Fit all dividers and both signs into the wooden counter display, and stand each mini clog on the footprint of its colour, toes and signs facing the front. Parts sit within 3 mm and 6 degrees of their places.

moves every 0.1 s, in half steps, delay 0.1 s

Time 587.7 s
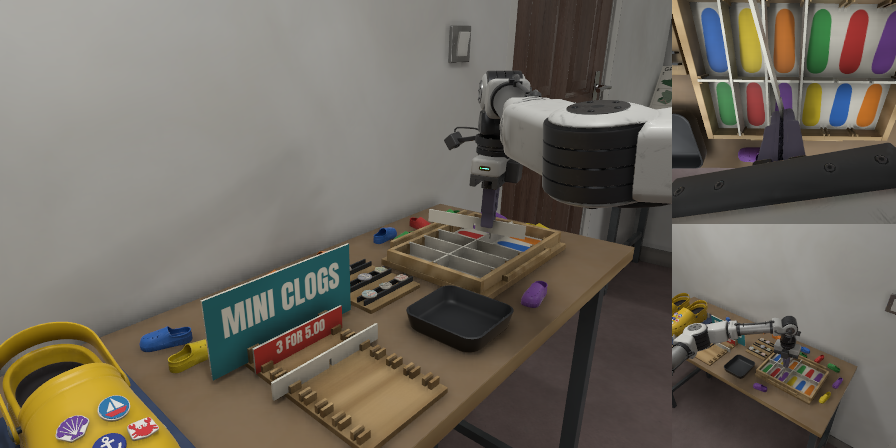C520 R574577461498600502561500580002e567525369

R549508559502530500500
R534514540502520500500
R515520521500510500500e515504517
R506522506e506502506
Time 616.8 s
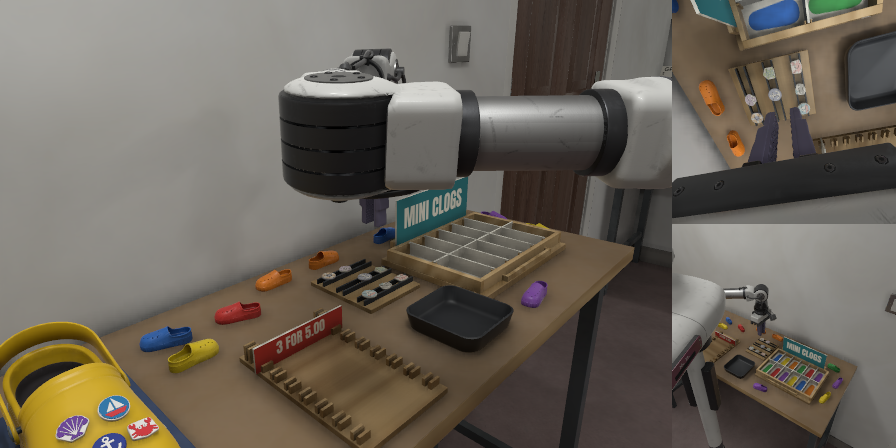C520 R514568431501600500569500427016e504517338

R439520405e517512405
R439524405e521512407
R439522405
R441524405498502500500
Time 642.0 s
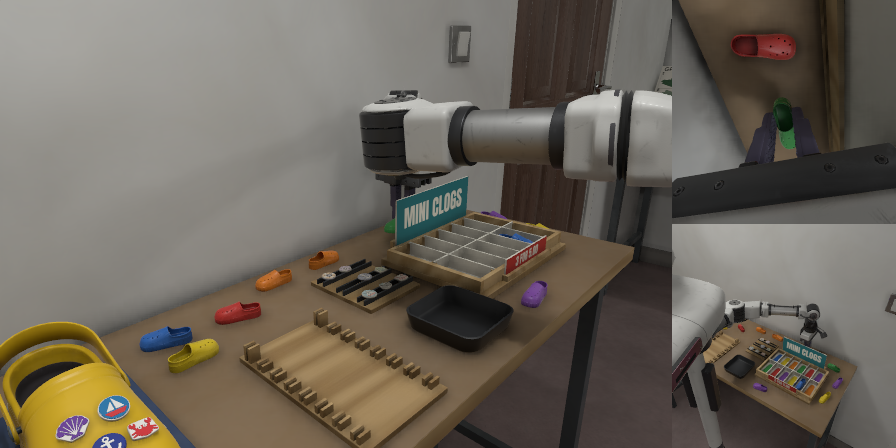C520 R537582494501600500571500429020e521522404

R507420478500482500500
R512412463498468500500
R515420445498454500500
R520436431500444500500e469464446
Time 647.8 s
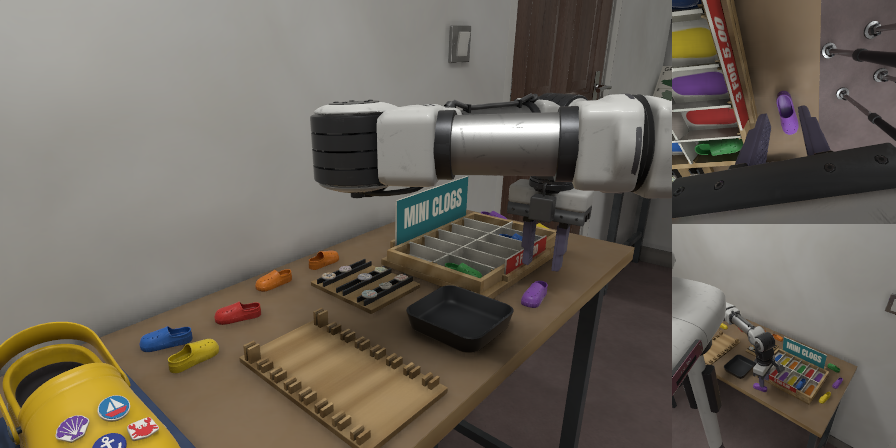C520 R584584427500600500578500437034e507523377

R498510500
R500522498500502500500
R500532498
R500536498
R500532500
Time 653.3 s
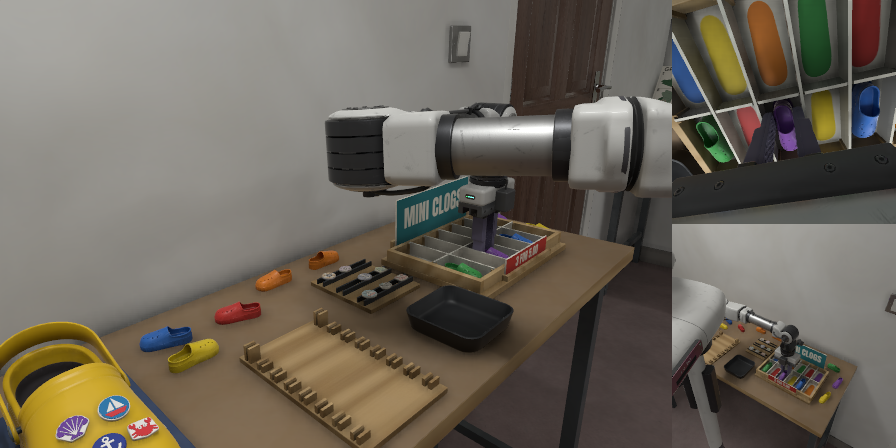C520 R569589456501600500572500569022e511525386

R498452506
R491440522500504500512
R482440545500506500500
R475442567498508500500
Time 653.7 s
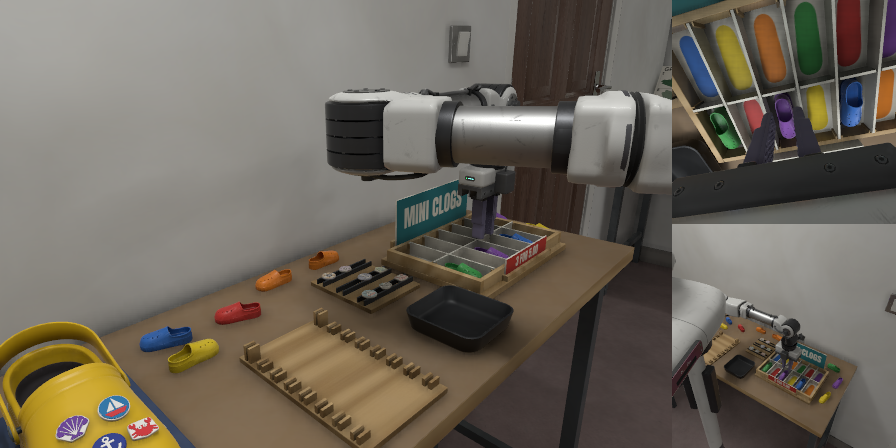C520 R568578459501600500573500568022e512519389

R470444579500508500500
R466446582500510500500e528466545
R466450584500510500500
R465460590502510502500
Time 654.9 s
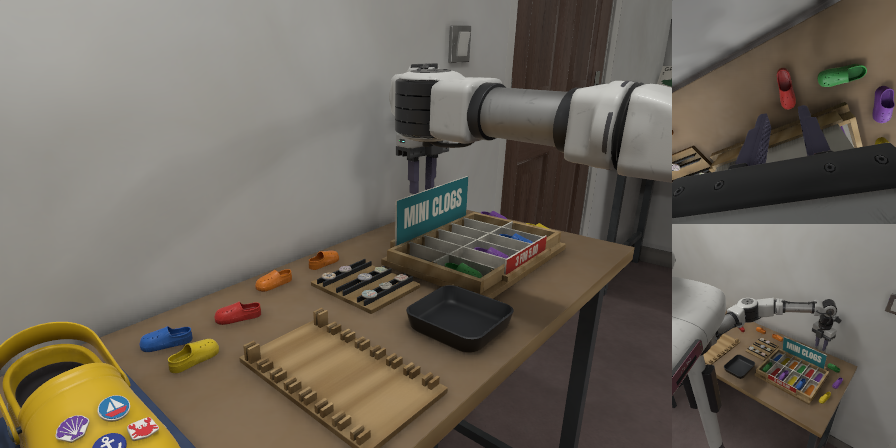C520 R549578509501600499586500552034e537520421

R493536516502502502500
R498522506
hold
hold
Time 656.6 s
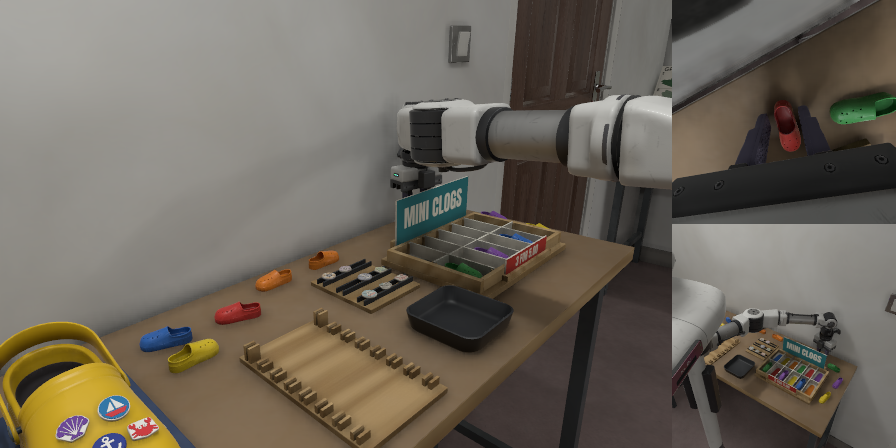C520 R547593512501600500587499550034e540528422

hold
hold
hold
R500498500
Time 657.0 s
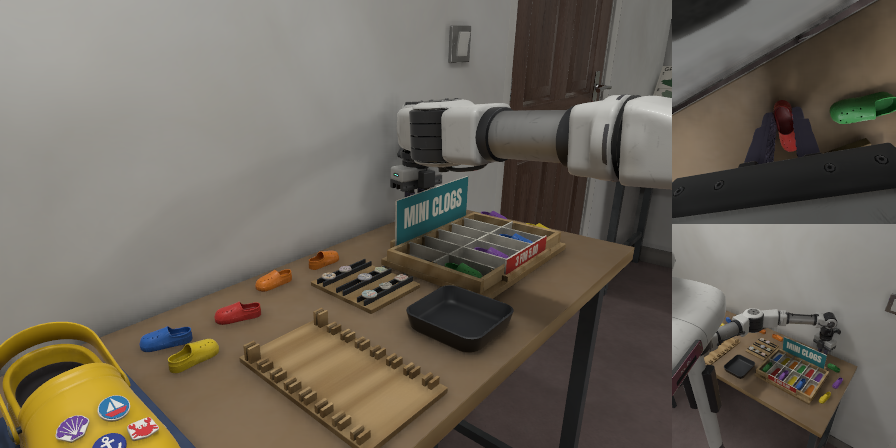C520 R547593512501600500587499550021e540528422

R500486500
R500470500
R500450500e496468500
R500436498
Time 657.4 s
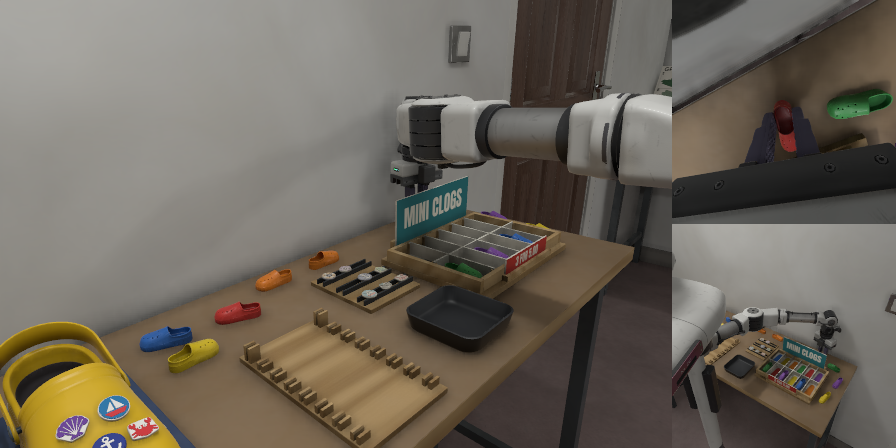C520 R547588513501600500587499550020e539525422

R500426494
R503422488500498500500
R507414472
R510410454498496500500e462452462
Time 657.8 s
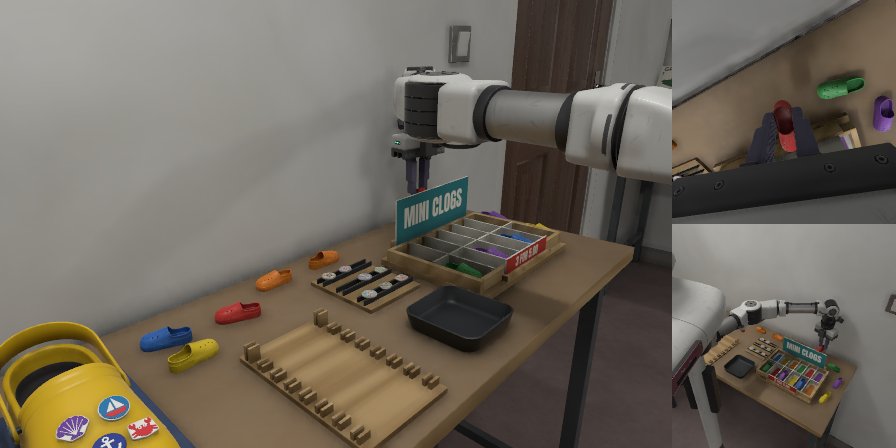C520 R548571510500600500586500551020e536517419

R514422431498492500500
R519442411498490500500
R521470395500488498500
R524492389500488498500e436492419
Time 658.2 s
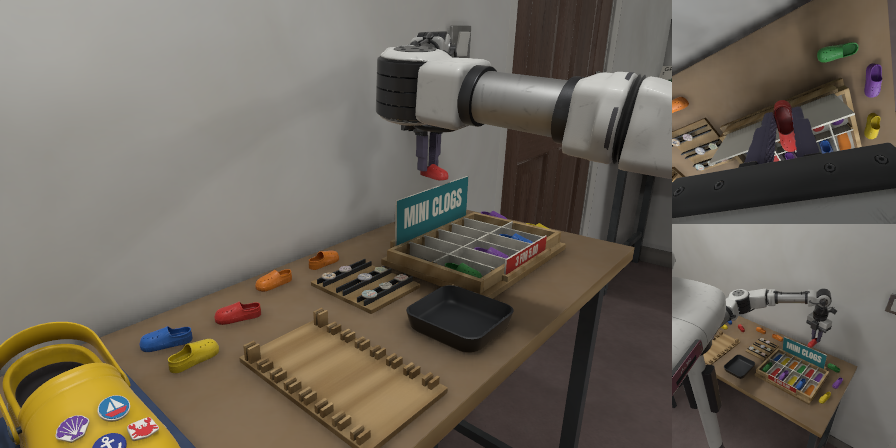C520 R552558492500600501583500556020e523510406

R524512387498488498500
R524526387496488500500
R521542393498490500500
R521558401498490498500e462526428
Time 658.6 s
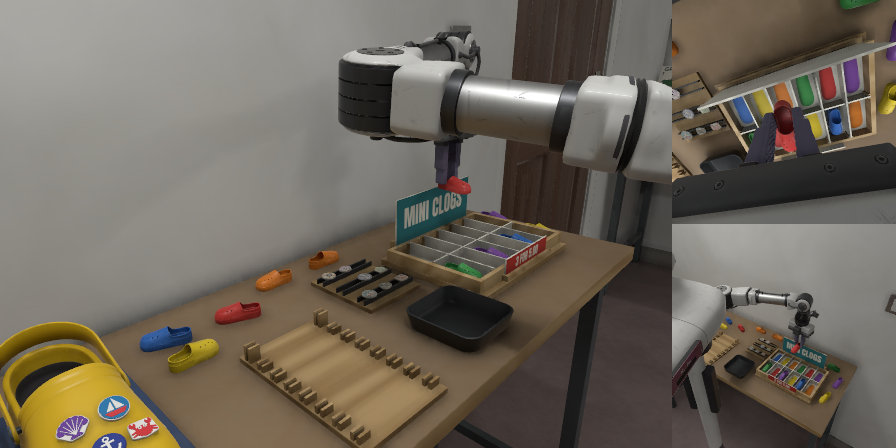C520 R556563469500600500578500563020e512512390

R521564407498490498500
R520562413498490498500
R516556431498492500500
R510548452
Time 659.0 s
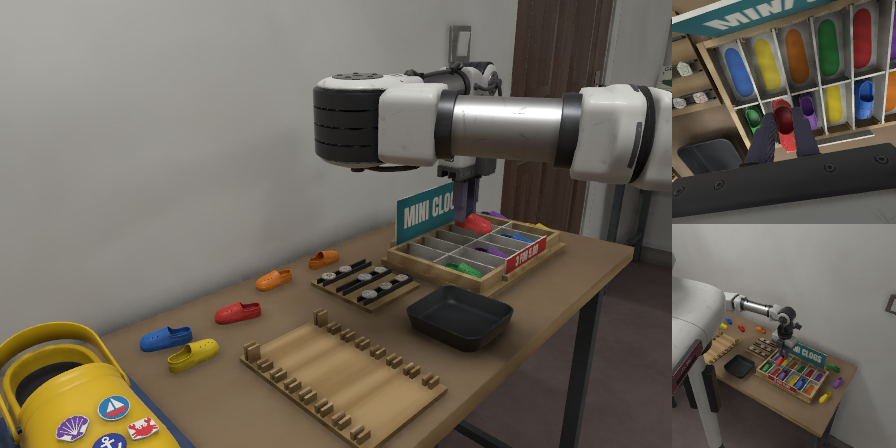C520 R560575451500600500573500568020e507518377

R505536476500498500500
R502528492
R500516500
hold
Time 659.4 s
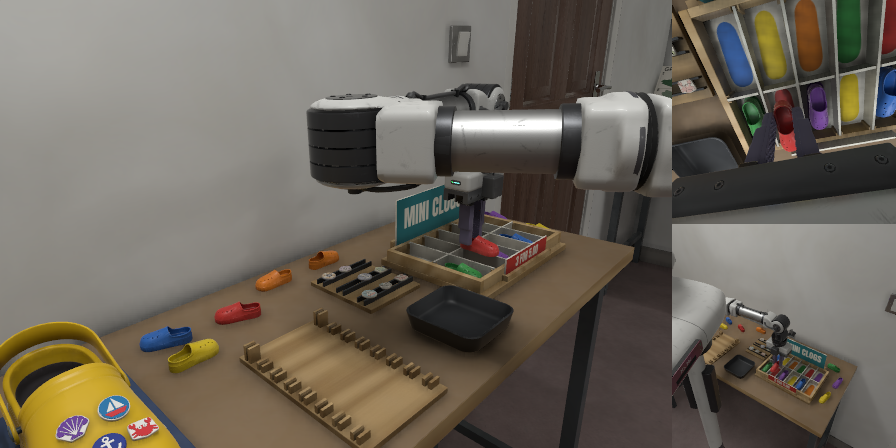C520 R561582448500600500572500569020e506522375

R500500500
hold
R500500500
R500510500
R500522500e500504500
R500526500
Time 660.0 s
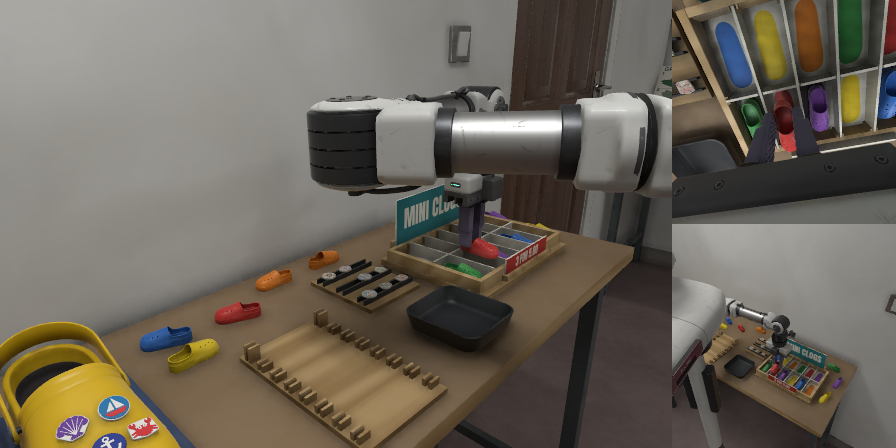C520 R561583448500600500573500569020e506523375

R500526500
R500522500
R500518500500500500514
R500512500500500500508
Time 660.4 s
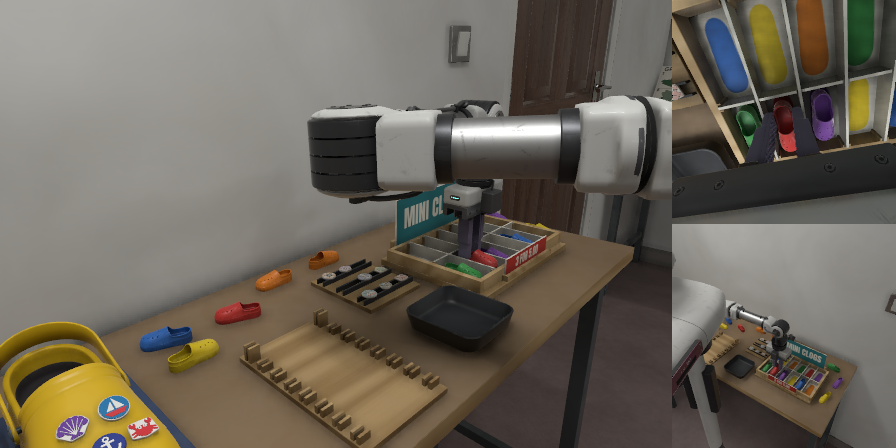C520 R561588448500600500573500569020e507525375

R500506500
hold
hold
hold
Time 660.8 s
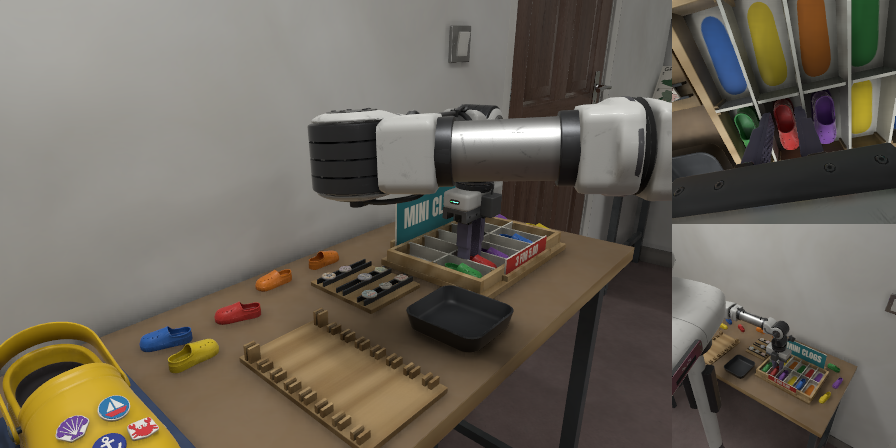C520 R561589448500600500573500569025e507525375

hold
hold
R500504500500500500497
hold
R500492500
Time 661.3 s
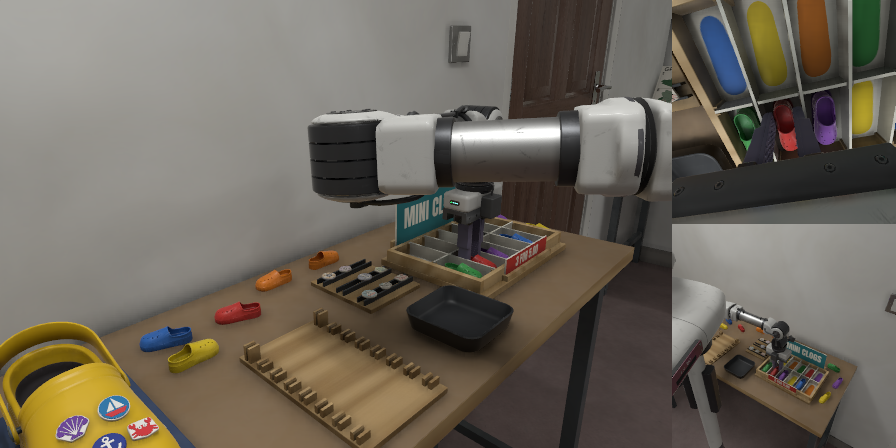C520 R561590448500600499573500569022e507525375

R500478500
R502466502
R508456506
R525460523500504500512e510474535
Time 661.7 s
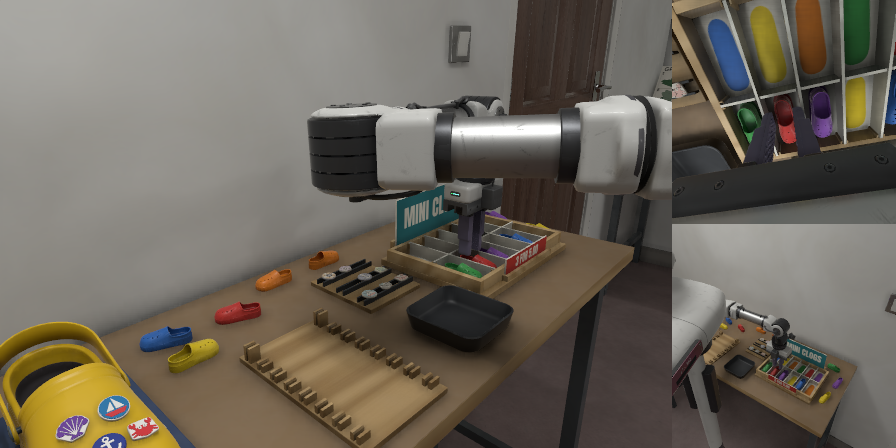C520 R561583449500600500573500569022e507523376

R548474548500508500500e525482567
R565490569500510500500e536494588
R576498578500510498500e549498601
R580502580500510500500
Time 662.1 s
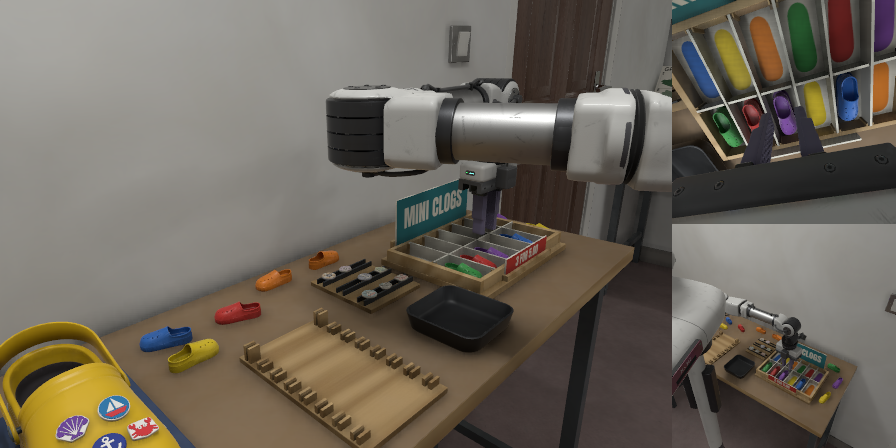C520 R574580462501600499577500564034e514520393

R582502582500512500500
R582502582500512500500
R582502582502512500500e574498586
R580500582502512500500e578494578
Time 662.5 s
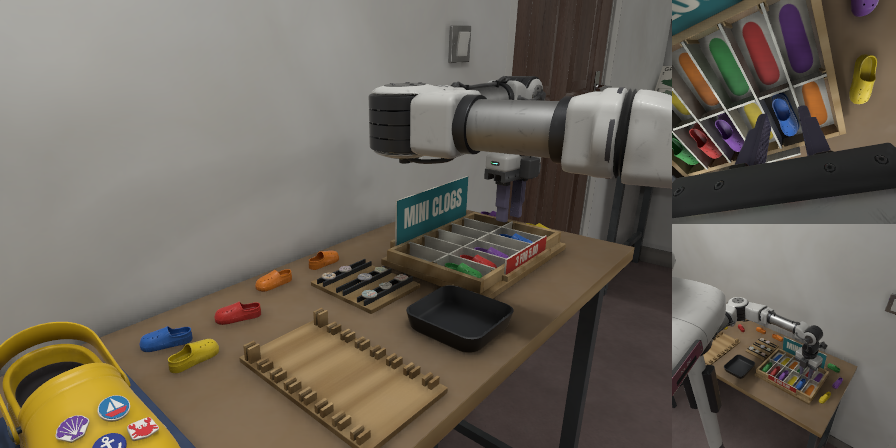C520 R591580479500600498582501557034e528521413

R578500580502512500500e582496572
R568504572502510500500
R555510557502508500500
R536514538
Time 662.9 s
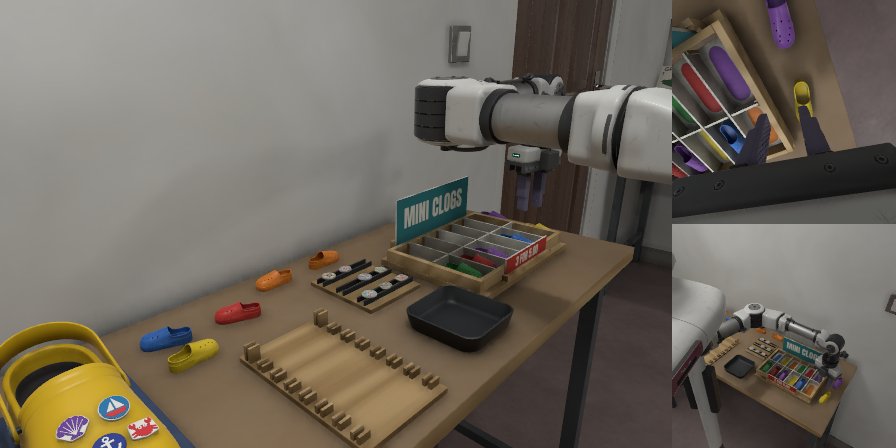C520 R605581493500600499586501551034e545521426

R515518519
R504516506
hold
hold
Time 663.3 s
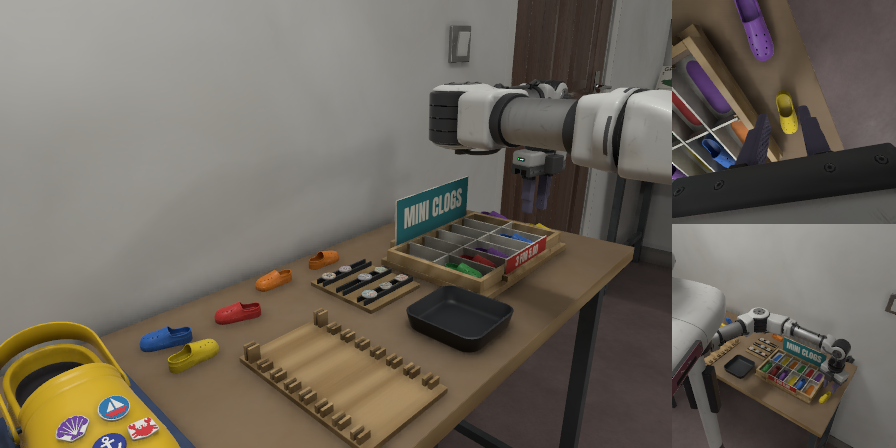C520 R608584496500600499586500551034e547523428

hold
R498512500500502500500
R500524500
R500534500
R502534500500502498500e498510498
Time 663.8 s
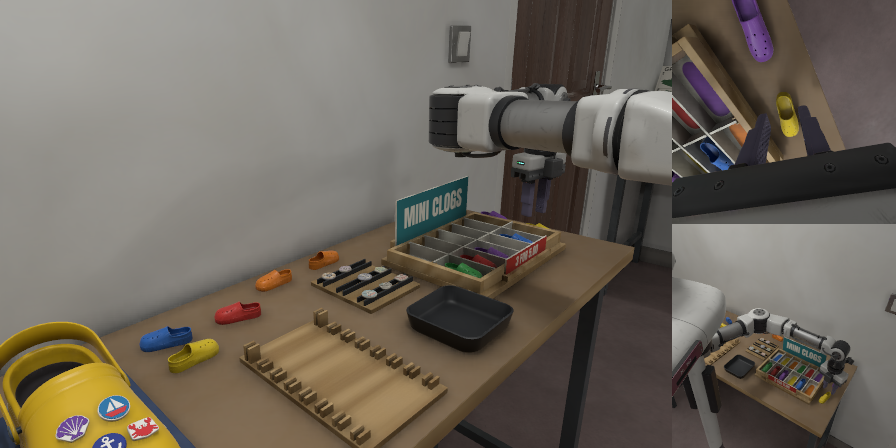C520 R608587496500600499587500550034e548525428

R500530500e498506498
R500522500e500512498
R500512500e502510500
Re500502500
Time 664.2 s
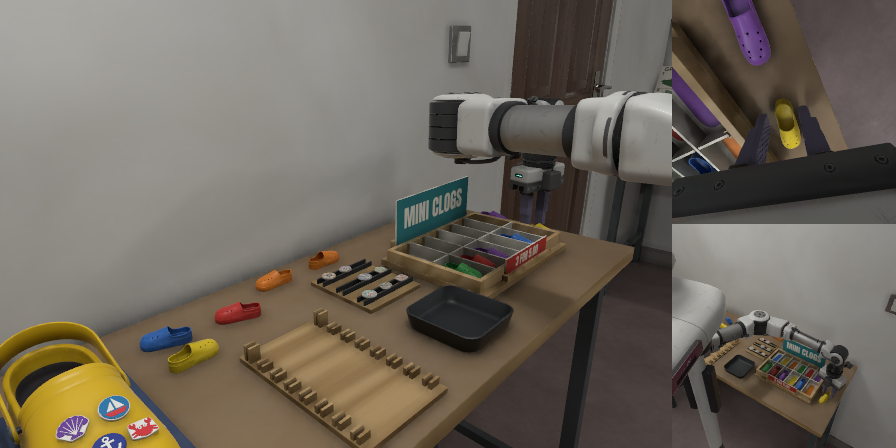C520 R608593496501600499587500549034e548527427

hold
R500498500500500500466
hold
R500500500
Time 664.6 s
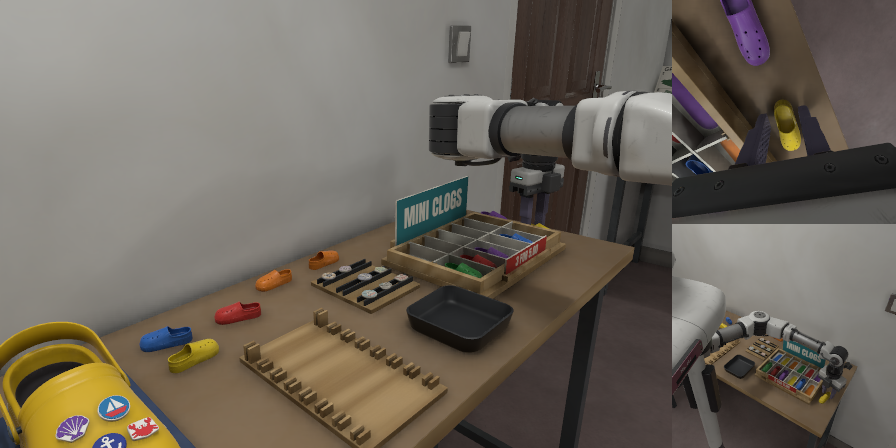C520 R608593496501600499587500549034e548527427

hold
hold
hold
R500498500
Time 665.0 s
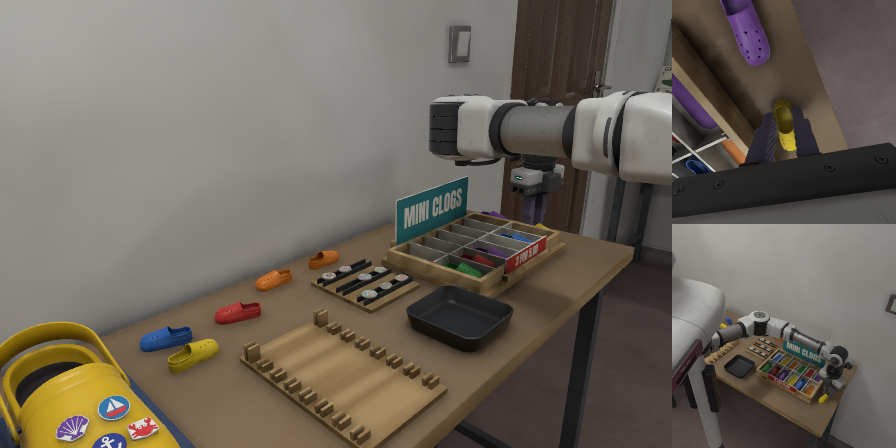C520 R608593496501600499587500549020e548527427

R500488500
R500476500
R500458500
R500444500
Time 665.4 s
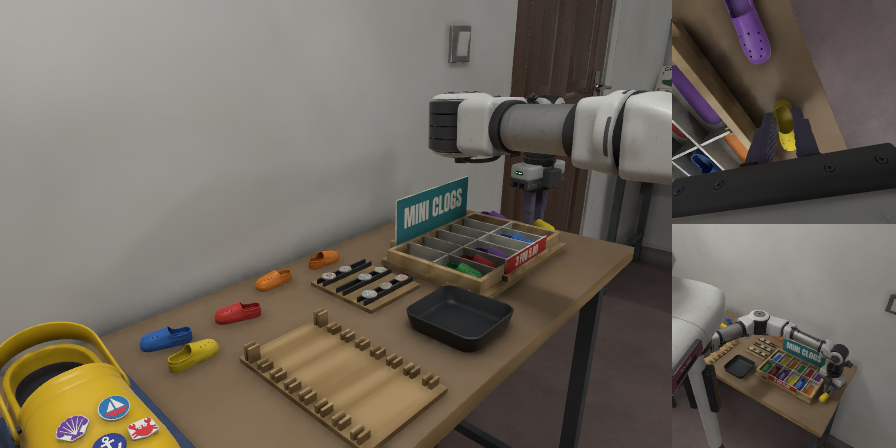C520 R608588496501600499587500549020e547525427

R498440498
R492446494500498500500
R475462475500494500500
R456478454500490500500
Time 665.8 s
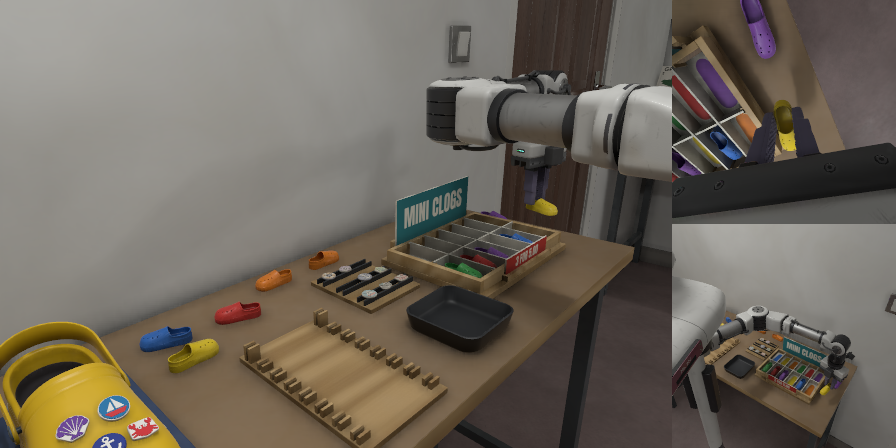C520 R605577493501600500586500551020e544520426

R439492437500486500500
R432500426498484500500
R428504422498482500500
R428504424498482500500
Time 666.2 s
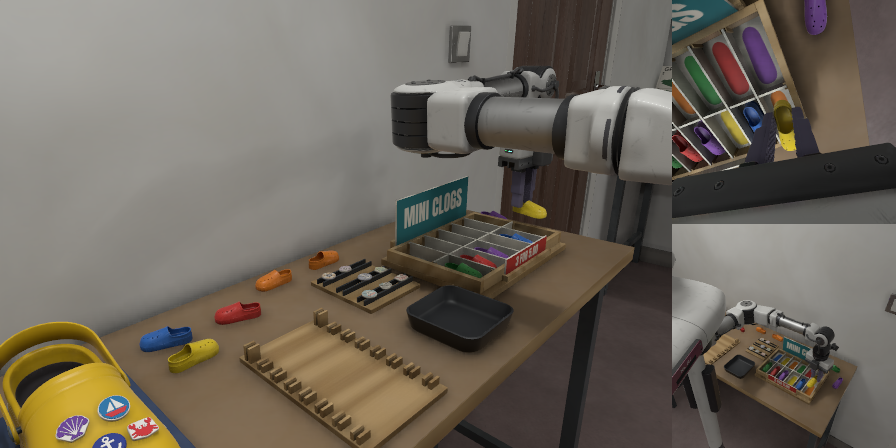C520 R592576479501600500580499560020e529522413

R432504428498484500500e436478429
R439506437498486502500e447474433
R456512454498490502500e463492450
R473520471498494500500e476508467
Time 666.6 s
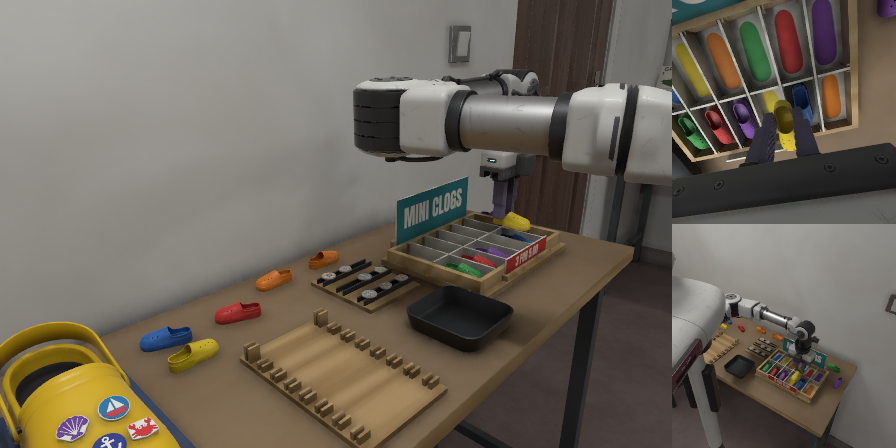C520 R579578466500600500573500568020e518520399

R487522487
R494520496
R500512500
hold
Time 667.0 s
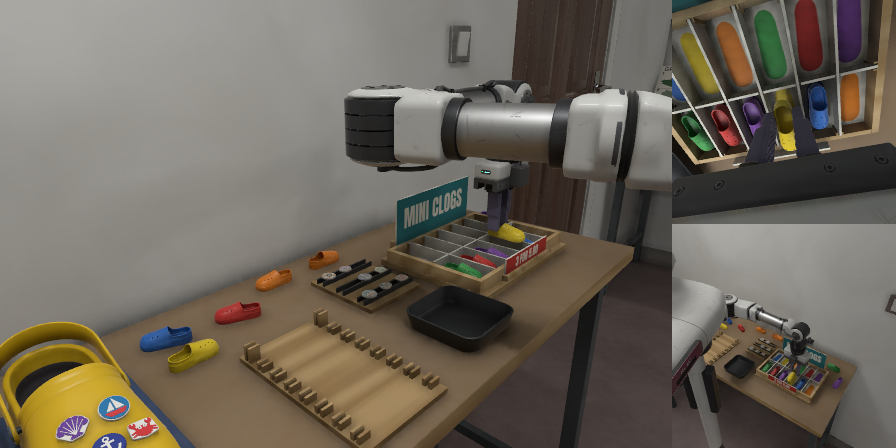C520 R578582464500600499573500569020e516521397

hold
hold
R500512500502500500500
R500524502
R500528500
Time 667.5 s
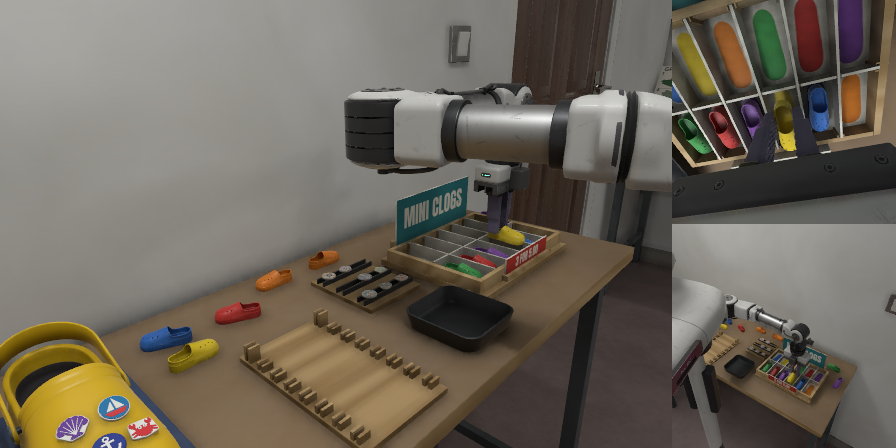C520 R578584464500600500573500569020e516523397

R500526500
R500524500
R500520502500498500515
R500510502500500500508
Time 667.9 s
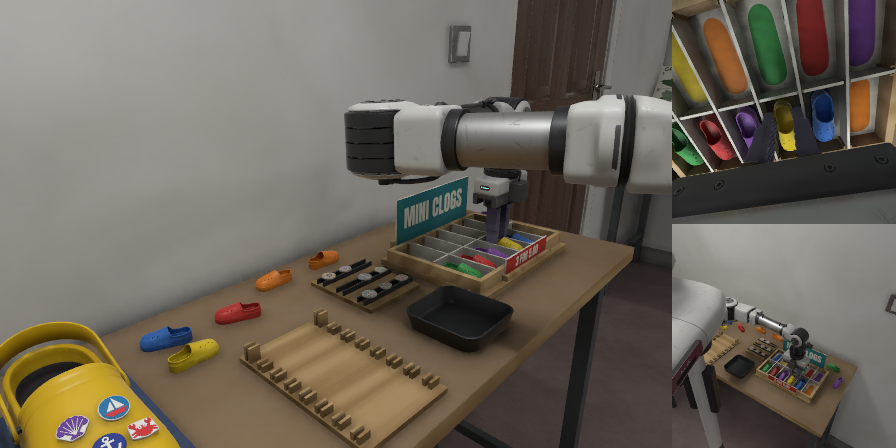C520 R578589465500600500572500569020e516526397

R500504500500500500500
hold
hold
hold
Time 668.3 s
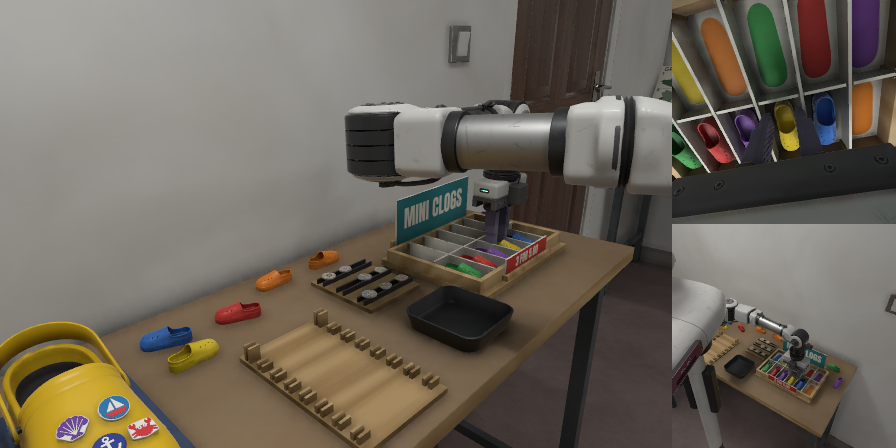C520 R578589465500600500573500569025e516526397

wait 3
R500502500500500500497
hold
R502496500
R500486500
R500470502e500480502
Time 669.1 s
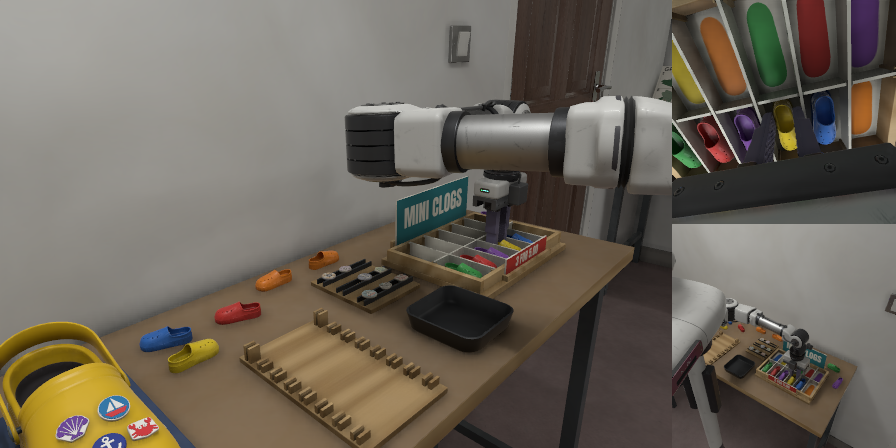C520 R578588465500600500573500569022e516526397

R500456504e500474502
R505456520502502502512e509472516
R510470547506504504500e522478535
R516486573508506506500e535488552
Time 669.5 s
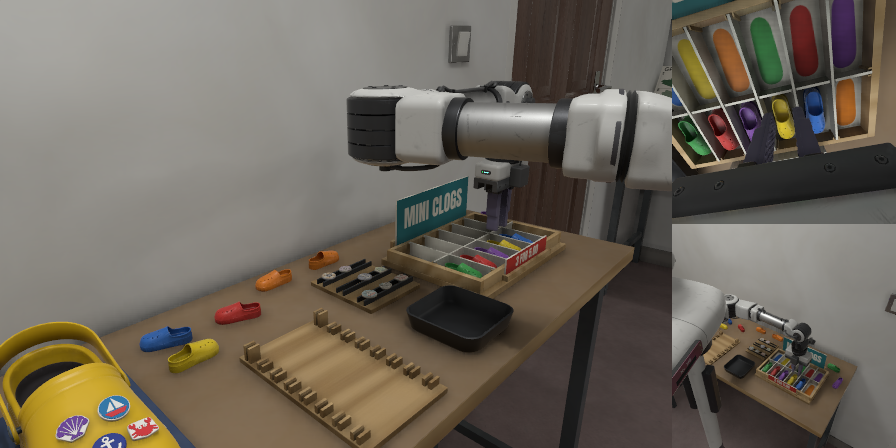C520 R579580469499600501574500568022e518520401

R519494591508506508500e547492562
R523500599510508509500e557494567
R525502605512508509500e561496565
R523502605512508509500e565498563
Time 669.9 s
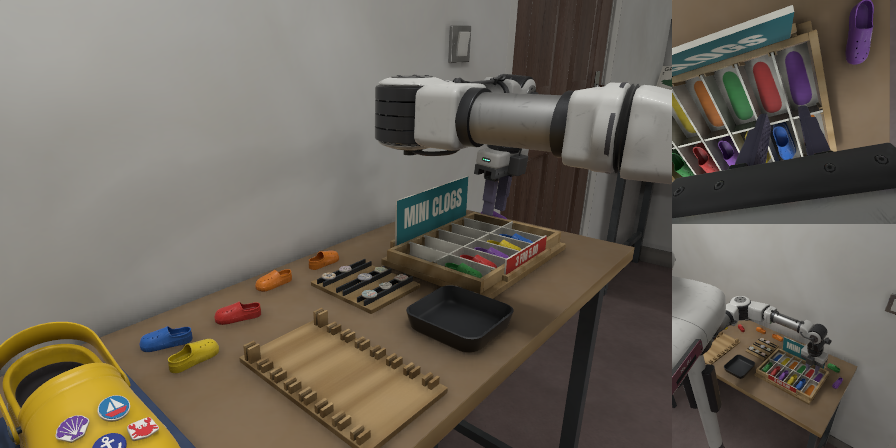C520 R583580489493599508577500564034e530519414

R523500605512508509500e565496555
R523502601512508509500e567498552
R521502595512508509500e568502548
R518504581510506507500e562500539
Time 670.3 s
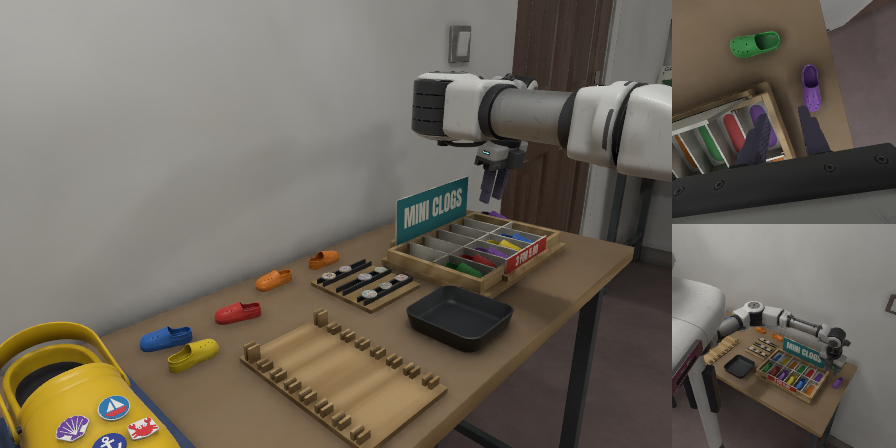C520 R588580510488598515580500559034e544519426

R513512561508506504500
R508516540506504504500
R503518518
R502514504
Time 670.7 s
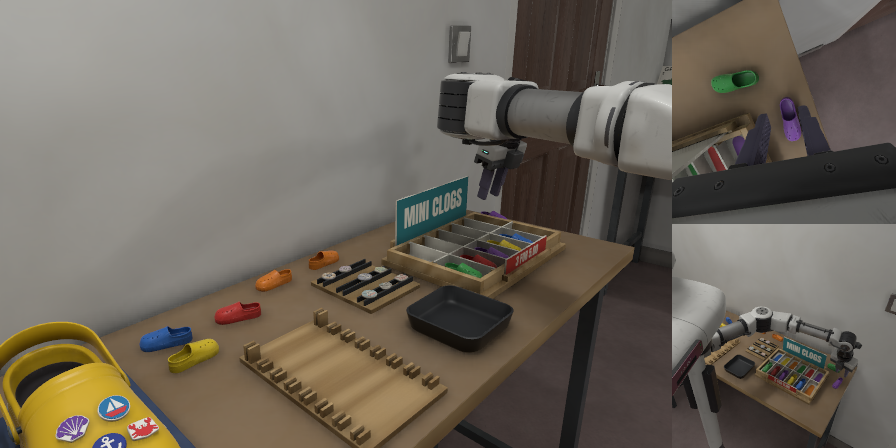C520 R590583520486597519582501557034e552520430

R498508500502500500500
hold
hold
hold
R500512500
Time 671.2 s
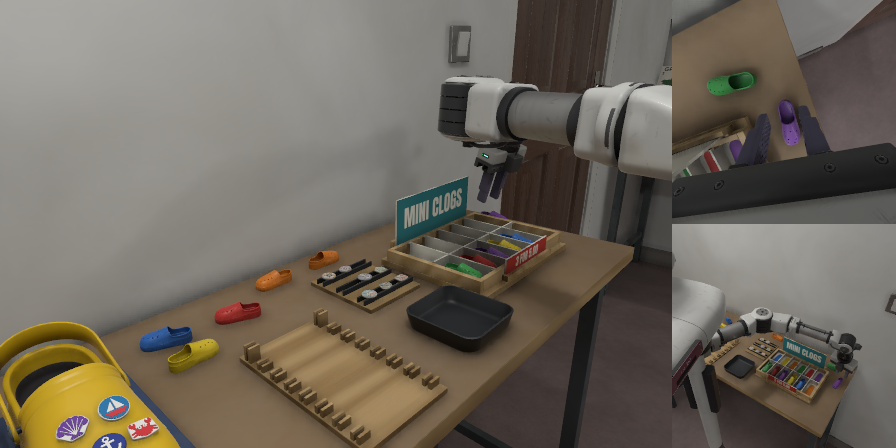C520 R590584520486597520582500557034e551521430

R500524500
R502532500
R502534500
R500530498
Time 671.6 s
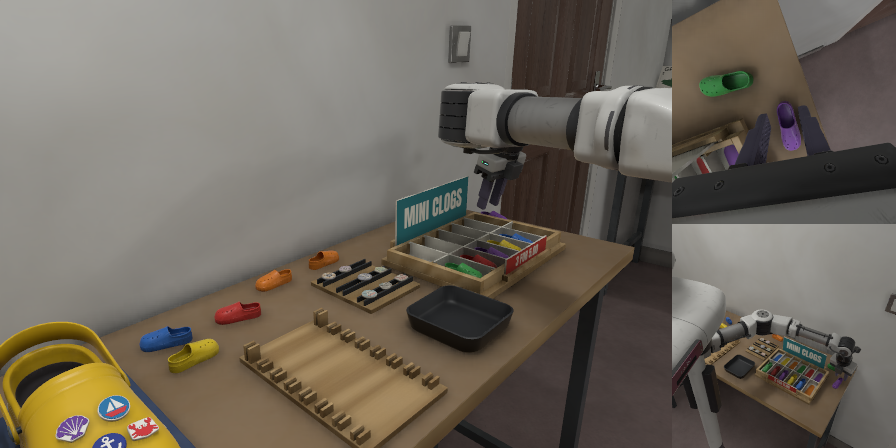C520 R590590520486597520582500557034e552524430

R498524498
R500512500
hold
hold
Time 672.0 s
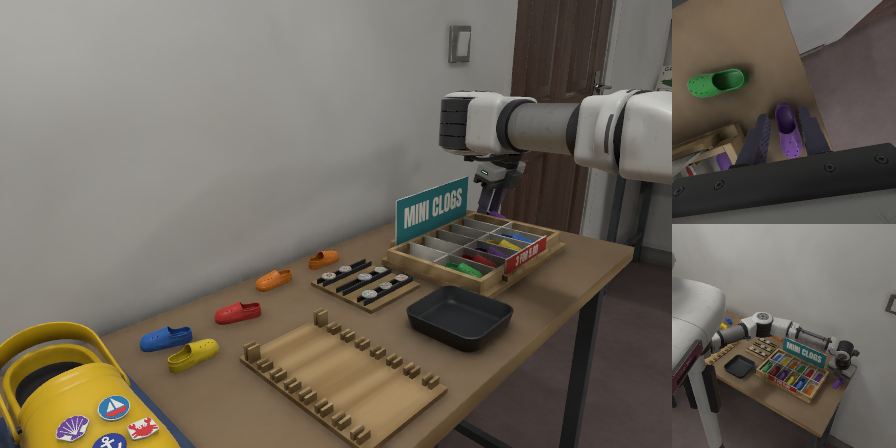C520 R590593519486597520582500557034e552526430

R500500500500500500466
hold
hold
hold
R500498500
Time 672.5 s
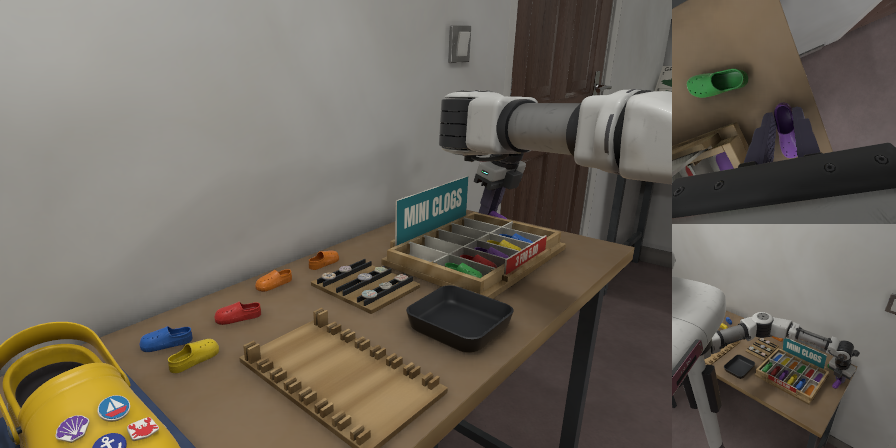C520 R590593519486597520582500557021e552526430

R500488500
R500474500e496482498
R500456500e498474500
R498442500e496466500
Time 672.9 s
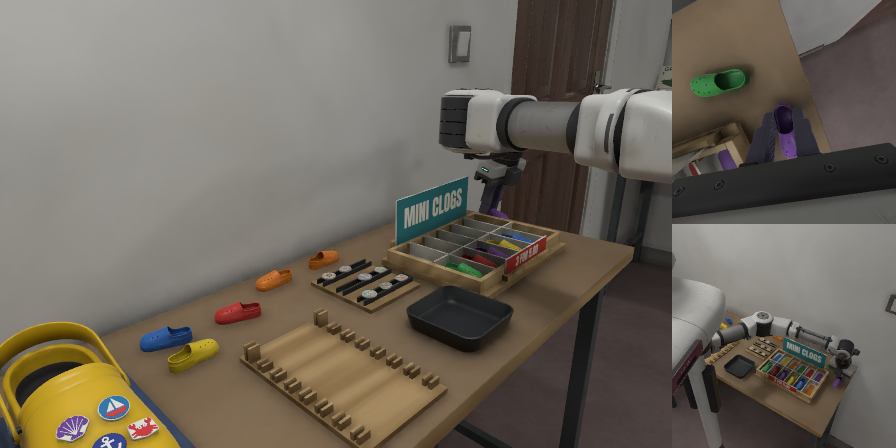C520 R590589519486597520582500557020e552523430

R498436496e494466498
R495434490500498500500e486466491
R485428471500494500500e471462482
R476428453500490500500e455462472
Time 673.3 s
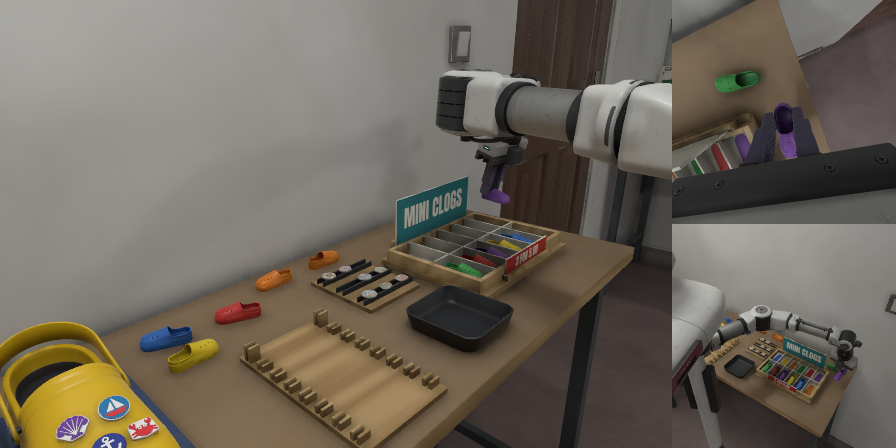C520 R589576518486597520582500558020e548515428

R469430442500488500500e448460463
R469436440498488500500e452460461
R473450447498490500500
R480468459498492500500
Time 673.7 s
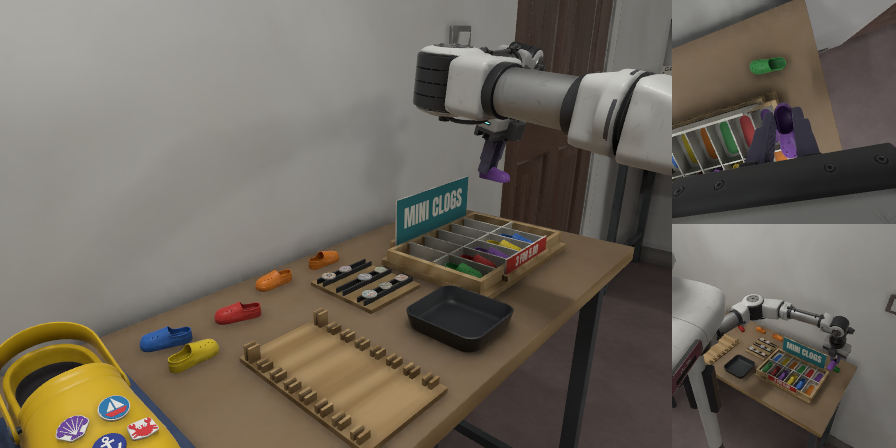C520 R583562506484597519577500564020e538508420

R484500469498494500500
R489528477498494500500
R489562481500496500500
R493582484500496500500e483534489
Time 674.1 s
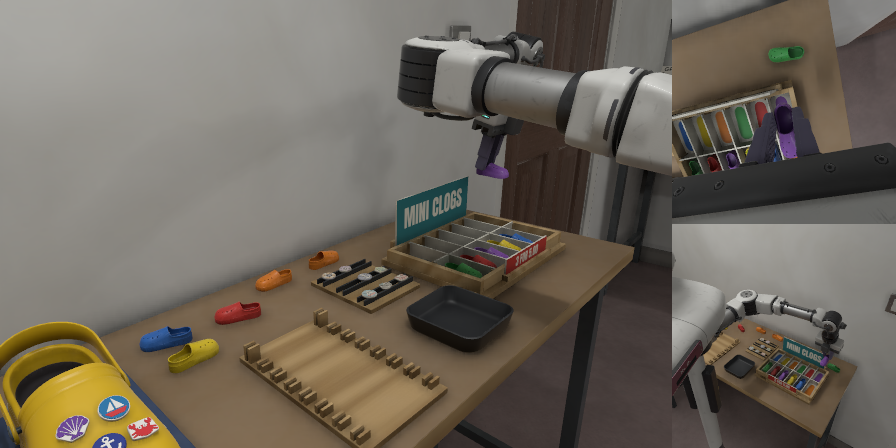C520 R580563500483597517574500568020e534510417

R493582488
R496568492
R498548496
R500530498
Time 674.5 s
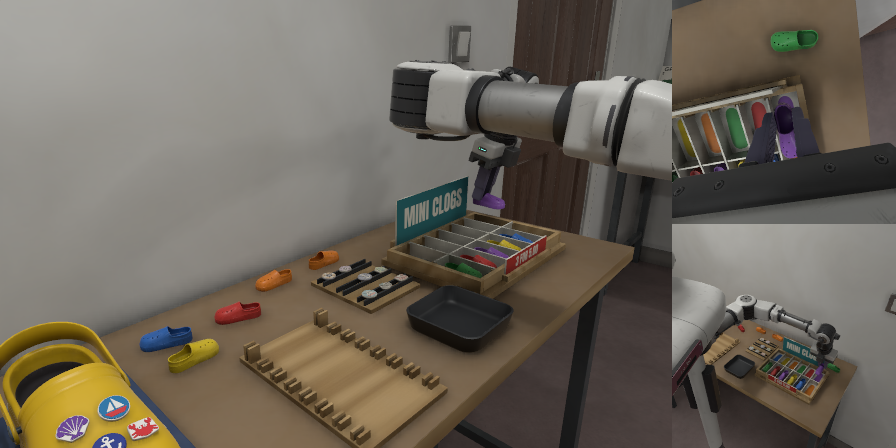C520 R579579497483597517573501569020e532517416

R500512500
R500504500
hold
hold
R500512500
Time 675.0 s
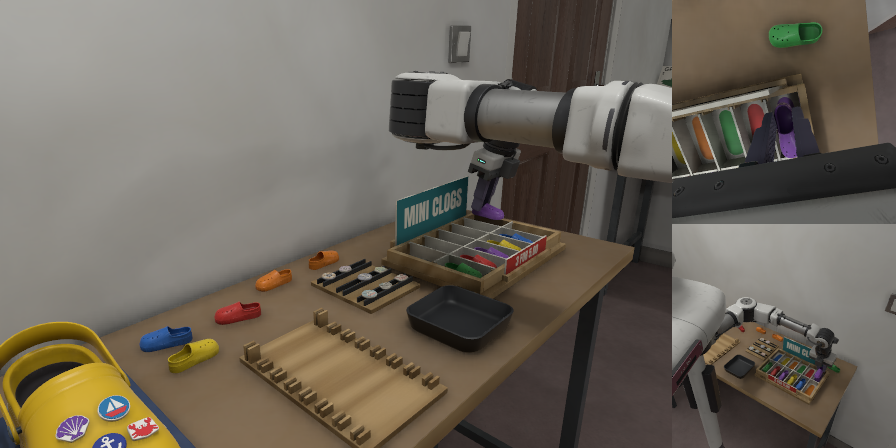C520 R579582497483597517573500569020e532518416

R502522500
R502528500500500498500
R500526500e498508502
R498524500
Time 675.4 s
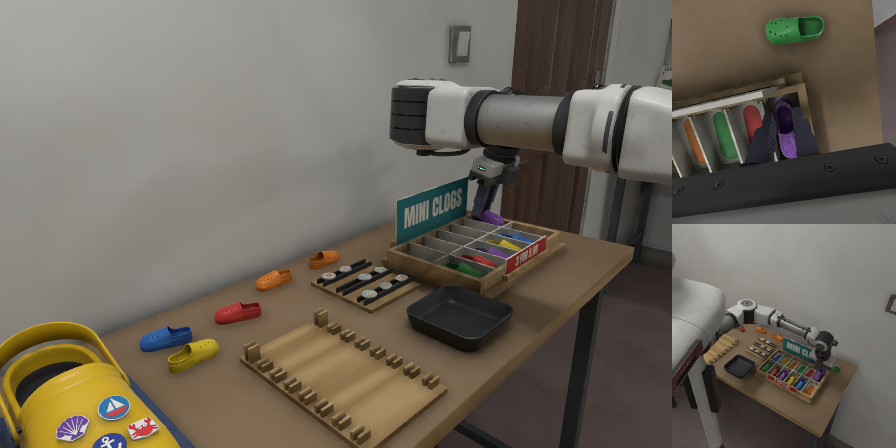C520 R579587497484597517573500569020e532521416

R500518500502500500514
R500512500500500500509
R500506500500500500500
hold
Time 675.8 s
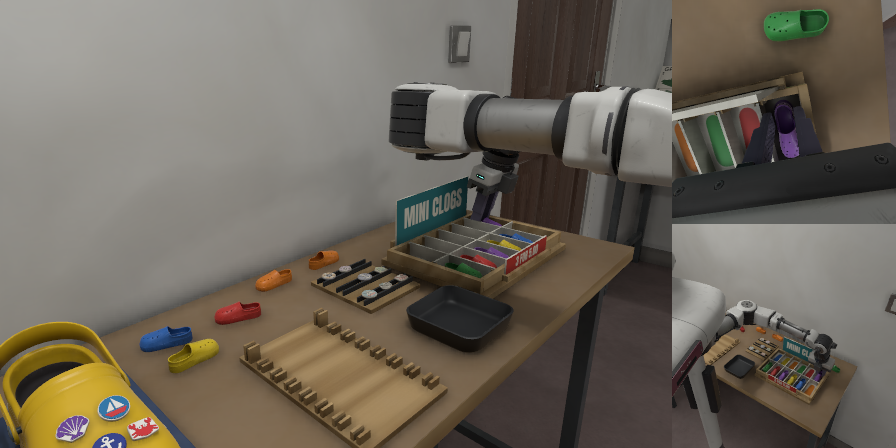C520 R579589497484597517573500569026e532522416

hold
hold
hold
hold
R500502500500500500497
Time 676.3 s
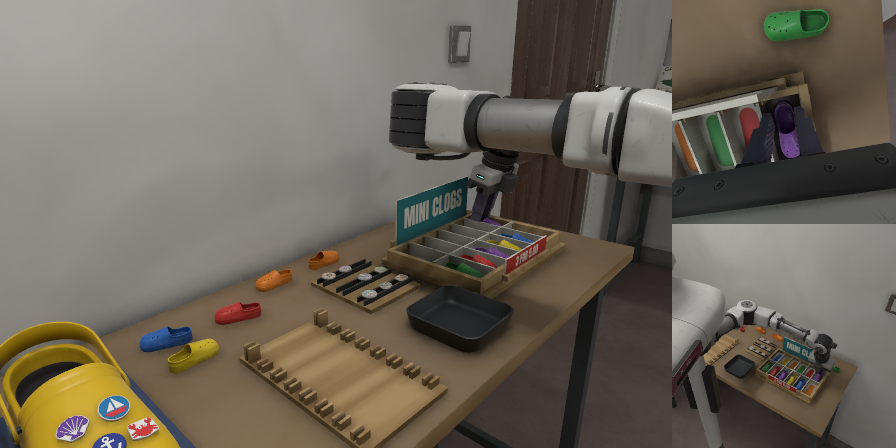C520 R579589497484597518573500569025e532522416

hold
R500494500
R500482500
R500464502
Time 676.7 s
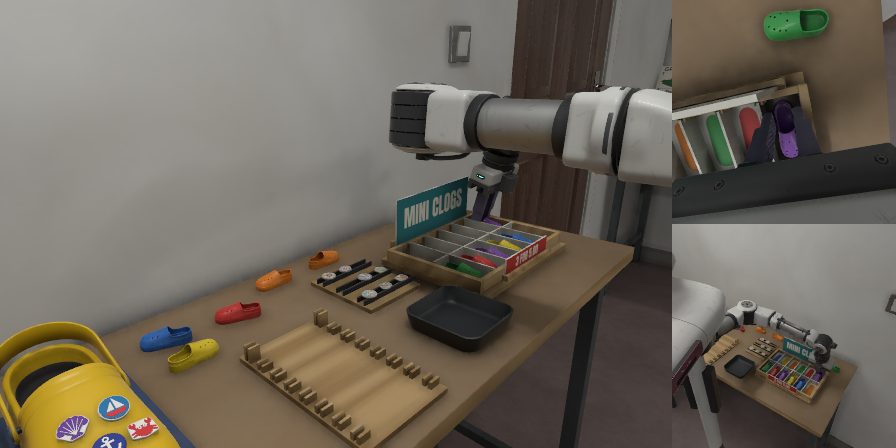C520 R579588497484597518573500569022e532521416

R500444502
R500426504500506500512e498458496
R498414506500514500500e498452496
R497414512500522500500e500456496
